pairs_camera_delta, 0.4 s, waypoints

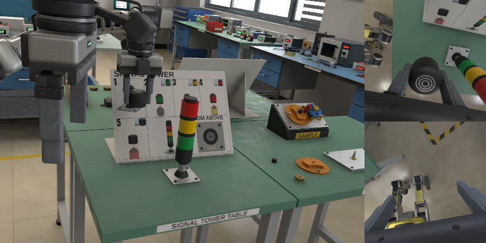R -139 11 439, -11 93 35, 5 35 -93, 110. L -122 -61 984, -11 93 34, 93 -3 36, 48. Base. Camera 539, 11 -93 -35

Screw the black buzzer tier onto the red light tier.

R: position x=+0 y=+0 z=+0 | L: position x=+77 y=-45 z=-1 rotation rx=+1.8 ry=-14.7 rz=-5.2 grip=-6 | base forward=+0 left=+0 turn_left=+0.0
